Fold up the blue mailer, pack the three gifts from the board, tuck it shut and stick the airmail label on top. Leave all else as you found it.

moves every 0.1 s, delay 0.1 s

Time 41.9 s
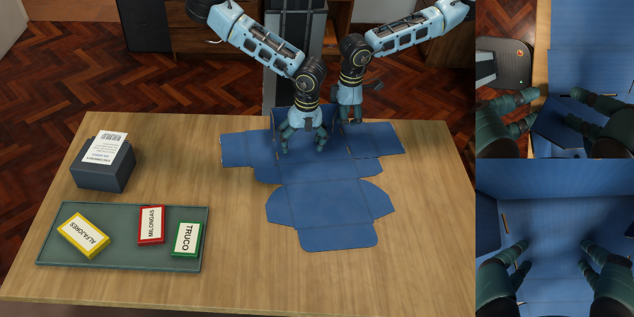C546 R537695446500600500600500506075t518454631i519545631m481546631r481454631e478610484 L568694467500600497507497400036t519527611i519474611m481475609r481521604e637616490

L493502500502500500500t500493497i500511495m500513493r500491498
L493502500t500492496i500513494m500514492r500489496
Rm500501500 L494501500t500490495i500514492m500515490r500486493
L495501500t500496498i500507496m500509494r500492496
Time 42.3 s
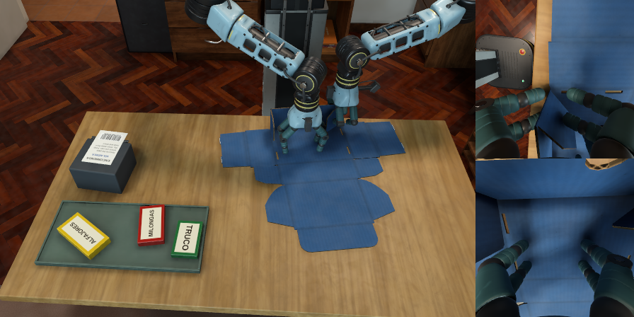C546 R537695446500600500600500506075t519454631i519546631m481546631r481455631e478610484 L566695467500600500507500400021t519520608i519483607m481482606r481517605e635617489

L495501500t500495497i500505497m500511497r500491498
Rr500501501 L496501500t500498499i500500502m500507501r500495502
Ri500503500 L496500499t500496498i500501501m500507500r500494501
L496501498i500501501
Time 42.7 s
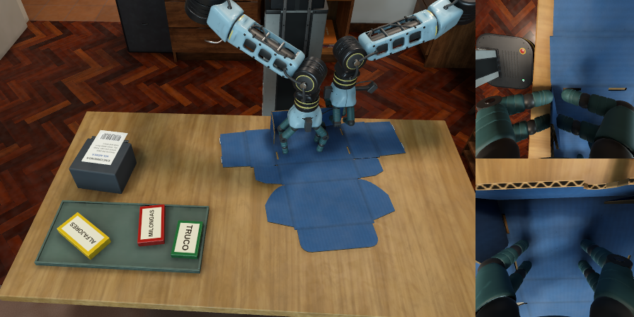C546 R537695446500600500600500506075t519454631i519546631m481546631r481454631e478610484 L564695467500600500507500400008t519515606i519490603m481490604r481509603e634618489

Ri500503500 L495502498t500496497i500505497m500510495r500492496
hold
Rt500502501m500502500r500502501 Lt500498498i500503498m500509495r500493496
L495501498t500499499i500501500m500508496r500494497
Ri500504500 L495496499t500501500i500499501m500505498r500497499
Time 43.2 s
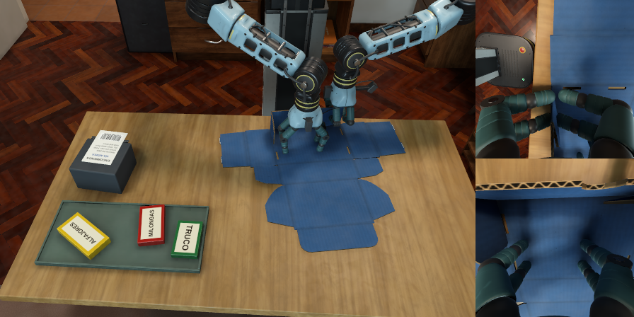C546 R537695446500600500600500506075t519454631i519545631m481545631r481454631e478610484 L564695467499600499507500400003t519512606i519493603m481490605r481508605e634618488

L495490499501500499500t500504502i500493504m500498502r500504502
Rm500503500 L496484500t500506503i500491505m500493503r500509503
Ri500504500 L498479500t500507503i500489504m500490502r500511503
Rt500502500 L502476500t500506502i500490503m500490502r500512502
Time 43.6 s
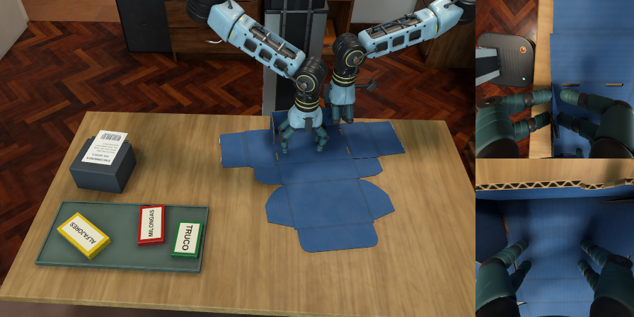C546 R537695446500600500600500506075t519454631i519546631m481545631r481454631e478610484 L563692467499600500507500400011t519515607i519487607m481487608r481512607e634617488

R499508502500500499500r500502500 L504474499500499500500t500505501i500490502m500490501r500511502
L507473495501494501500t500505500i500490501m500490500r500511500
L510474489502486502500i500495500r500505500
L513482482504475504500i500499499m500499499r500500499
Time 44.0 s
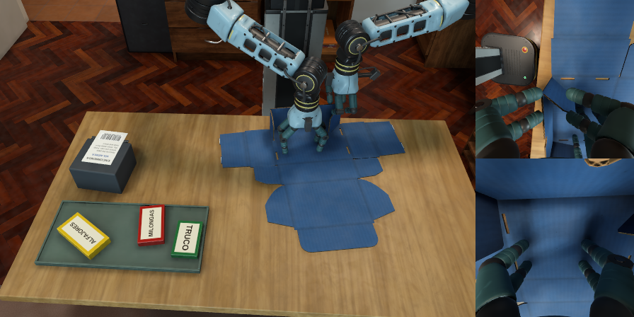C546 R537695446500600500600500506075t519455631i519546631m481546631r481455631e478610484 L564683467499600500509500400030t519522609i519476610m481476610r481525610e636613488

L515491476505466506500t500502501i500500499m500499500r500501500
L516497473506460507500m500500501r500500501
Ri500502501m500501501r500501501 L516498472506458507500r500500501e510500507
L516498472506457507500e510499507
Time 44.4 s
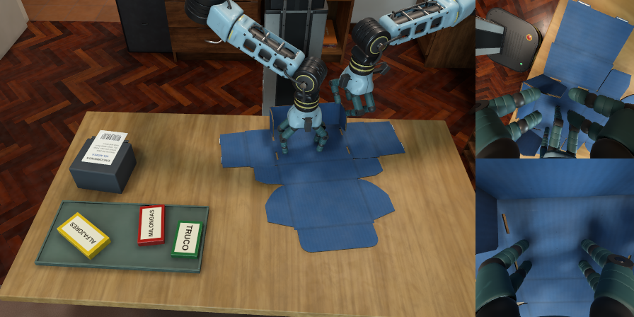C546 R537695446500600500600500506075t519455631i519546631m481546631r481455631e478610484 L569678459492600504544507411033t519525610i519475609m481475609r481525609e641612490

L516498472506457507500t500502501i500498502m500499501r500501501
L516499472506457507500
Rt499501500 L516499471506458507500
Rm500501500r500501500 L516501470506458507500
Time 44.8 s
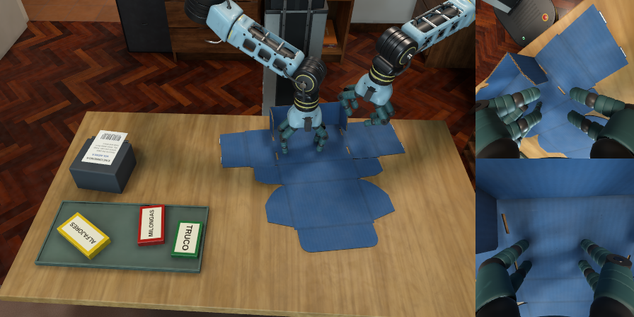C546 R537695446500600499600500506075t519454631i519546631m481546632r481455631e477610484 L574678449481598505582519447036t519526611i519474610m481474610r481526611e644612493

L517505469505459507500
Ri500502500 L518521465504465505500
L517536462503474502500
L514544465502485500500
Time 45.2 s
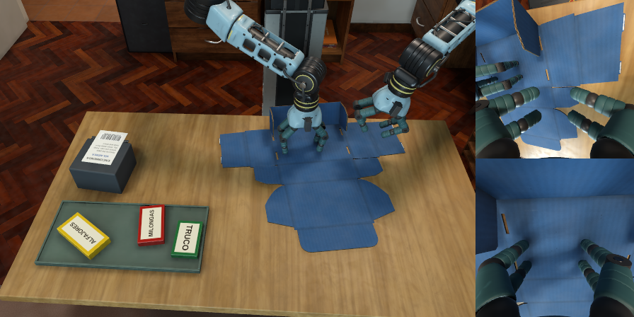C546 R537695446500600500600500506075t518454631i519546631m481546632r481454631e477610484 L580680438471596500596529494037t519526611i519473611m481474611r481526611e645614494

Rt500501501 L510541473500494498500e475513488
L506527484
L502513493
Rm500501500
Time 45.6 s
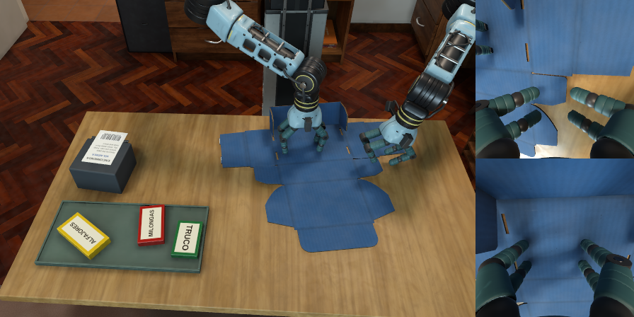C546 R537695446500600500600500506075t518454631i519546631m481546631r481454631e477610484 L584694427472596499596528507037t519527611i519473611m481474611r481526611e637619491

Rm500501499
hold
L499501500
L499505500
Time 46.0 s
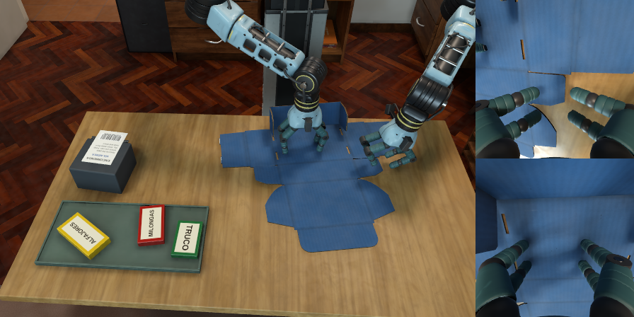C546 R537695446500600500600500506075t518454631i519546631m481546631r481454631e478610484 L584694427472596498596528507037t519527611i519473611m481474611r481526611e636619491

L499509501500499500500
Ri500502500m500499501 L498512501
L499513501
Rt501501500 L499509501
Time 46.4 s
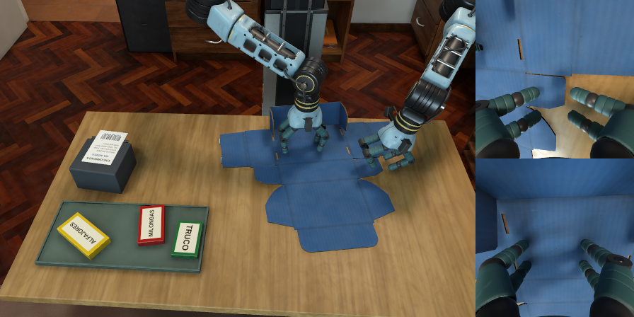C546 R537695446500600500600500506075t518454631i519546631m481547631r481454631e478610484 L584697427472596498596528507037t519527611i519473611m481474611r481526611e635620491

hold
L495502500
L491502499
L488502499r500501501
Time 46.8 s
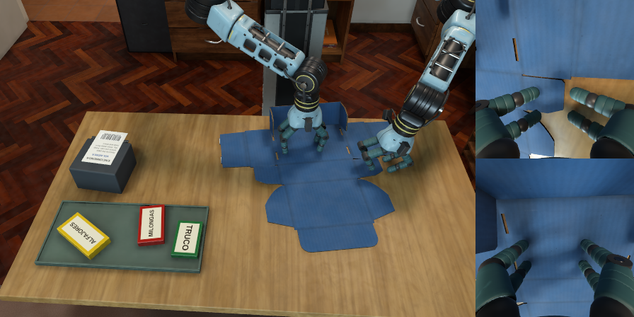C546 R537695446500600500600500506075t519454631i519546631m481546631r481454631e478610484 L583699427473596498596527508036t519526610i519473611m481474611r481526610e635621491

Ri500503500m500499500 L488501499t500501501
Lr500502501
Rr500502501 L494501500500500501500
L495496500499500504500
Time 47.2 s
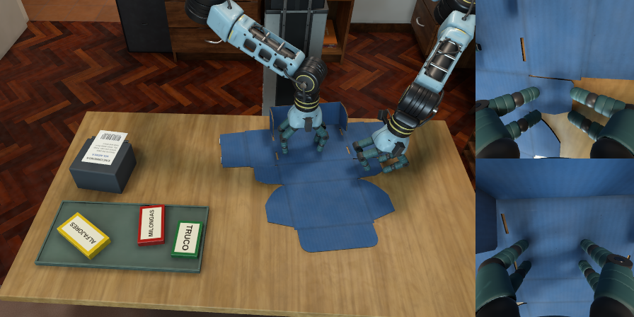C546 R537695446500600500600500506075t519454631i519545631m481546631r481454631e478610484 L581699427473596498596527508037t519527611i519473611m481474611r481526611e633622490

L494490500499500507500
L491482499499500511500
L487476499499500512500i500501500r500499500
Rt500502500 L482475499499500510500t500497498i500504498m500504498r500495498
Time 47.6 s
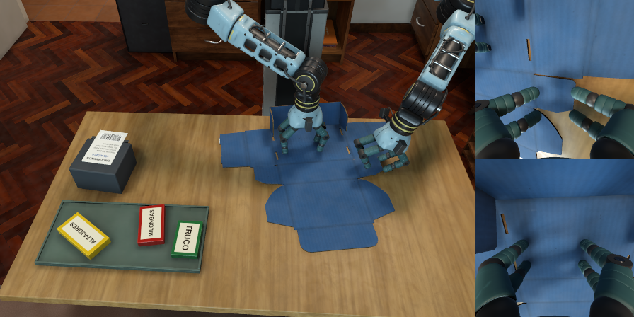C546 R537695446500600500600500506075t519453631i519545631m481545631r481453631e478610484 L580696426467594498594533507038t519528612i519473611m481474611r481528612e635622491

L479479499t500495498i500505498m500505498r500494498
Rt499503500r500505500 L481486500
Rt499503501i500505501m500502501 L486495500500500502500t500496498i500503498m500503498r500495497
Rr500507501 L491501501500500502500i500502500m500501500
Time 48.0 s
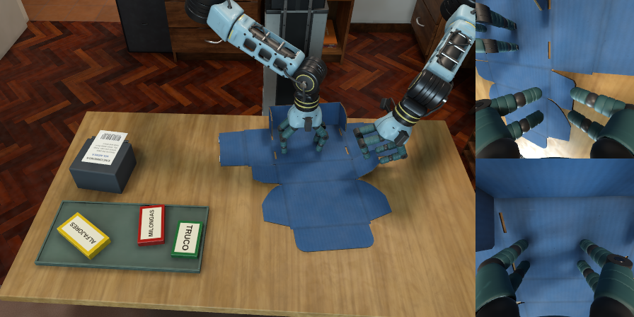C546 R537695446500600499600500505075t519454631i519545631m481544631r481452631e477610484 L576687426460591497591541507032t519526610i519477609m481478609r481526611e636620491

Ri500505500 Li500501500r500497499
Rt499503501m500503500 Lt500500502i500499501m500498501r500500501
Rr500505500 Lt500501502i500497501m500497501r500502501
Ri500501500m500502500r500505500 L494504501
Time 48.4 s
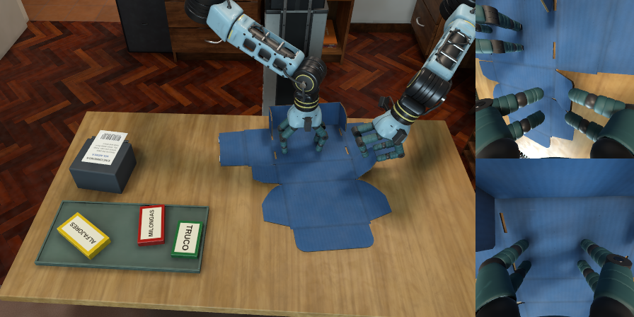C546 R537695446500600500600500505077t519454631i519547631m481544631r481453631e477610484 L575687426459591497591541507029t519524608i519479609m481479609r481522609e636620491

Rt500504500i500494500m500495500r500506500 L485500500t500501502m500498501r500503501
Rt500508500i500487500m500489500r500510500 L473495499t500502503i500497501m500497501r500504502
Rt500512500i500482500m500485500r500514500 L462496497t500503504i500497502m500497502r500505503e481498489
Rt500511500i500485500m500487500r500513500 L459499495t500502502i500497502
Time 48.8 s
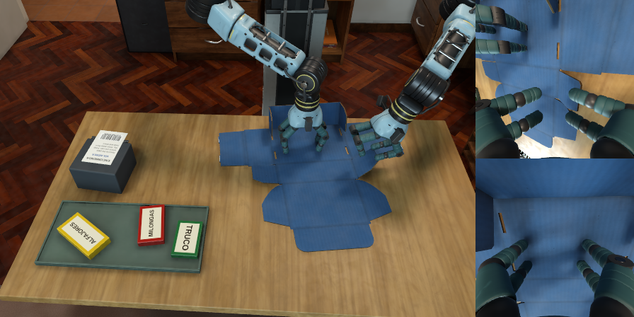C546 R537695446500600499600500505077t519453631i519547631m481543631r481455631e478610484 L571686426458591498591542507033t519525610i519476610m481476610r481523609e634620490

Rt500507500i500490500m500493500r500509500 L463507496i500498501m500498501r500502501
Rt500502500i500497500m500499500r500504500 L466516497
Rt500500501i500500501m500502500r500501500 L471524498
R499508501t500499500i500502500m500504500r500500501 L476527498
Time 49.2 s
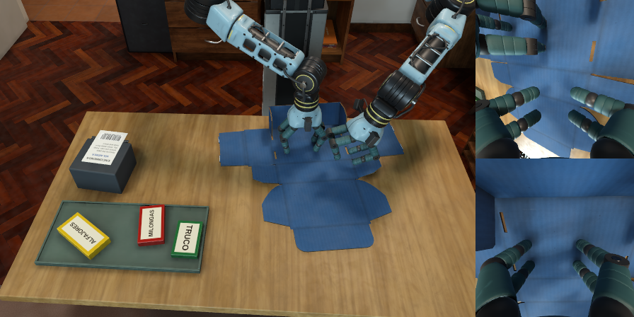C546 R537695446500600500600500506064t519459631i519539631m481537631r481459631e478610484 L558688425458591497590542507037t519527612i519473611m481473611r481527611e625621486

Ri500503500m500505500r500499500 L484521499
Rt500498500i500504500
Rm500506500r500498500 L503495500499499499500
Ri500505501m500506501 L511482501500499497500
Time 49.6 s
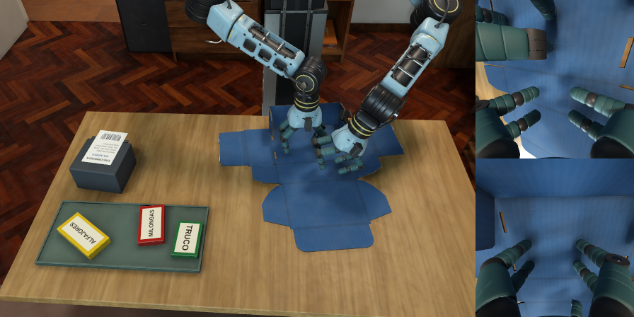C546 R537695446500600500600500506064t519458631i519539631m481537631r481459631e478610484 L551695424458591497590542507037t519527612i519473611m481473611r481527611e617624485

Rr500497501 L516472501500500496500
Rm500505501 L518468502501500495500
Rt500497500 L516469504501500494500e516480497
R499507501r500497500 L513471507501500492500t500501501i500499501m500499501r500501501
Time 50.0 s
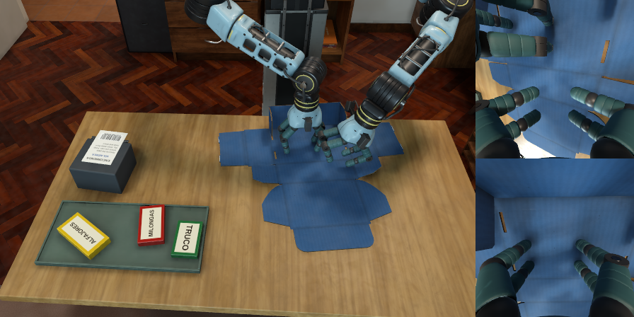C546 R537695446500600500600500506064t519458631i519538631m481539631r481459631e478610484 L556687425462592496592538508037t519527612i519473611m481473611r481527611e623620485

R495497499 L508477510501500490500
R490483496501500499500t500501499i500504500m500501497r500499500 L503483512502500489500t500503503i500497503m500497503r500503503
R485475490501500497500t500506499i500497500m500494497r500505500 L498489515502501489500t500503502
R480475487500499494500t500510500i500489500m500486495r500513500 L495491516502501489500t500505503i500495504m500495504r500505504
